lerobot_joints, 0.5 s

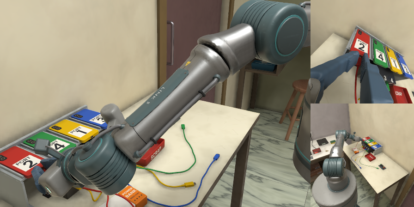R joints -71 82 43 -76 60 -82, 495 698 118, 89 0 -45, 15 -95 28, 10. Torso joints 305. Camera -64 947 526, 61 -67 -41, -74 -67 -1
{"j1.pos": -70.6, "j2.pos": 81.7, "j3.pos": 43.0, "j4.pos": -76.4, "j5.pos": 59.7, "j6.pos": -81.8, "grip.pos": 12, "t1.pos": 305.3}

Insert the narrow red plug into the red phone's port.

{"j1.pos": -69.6, "j2.pos": 79.7, "j3.pos": 47.6, "j4.pos": -79.7, "j5.pos": 55.8, "j6.pos": -72.5, "grip.pos": 9, "t1.pos": 305.2}
